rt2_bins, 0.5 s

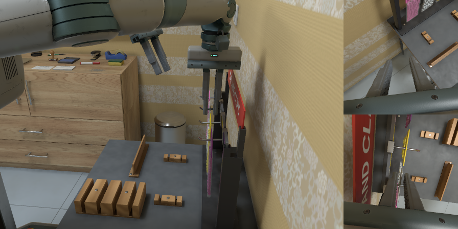R 712 7 224, 0 0 -100, -100 -1 0, 15. L 543 277 250, 44 -23 -87, -46 -89 0, 40. Base. Camera 683 -710 540, -10 90 -42, 99 11 1

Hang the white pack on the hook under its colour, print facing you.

0 81 124 156 128 128 128 176 128 128 128 128 128 128 176 128 128 128
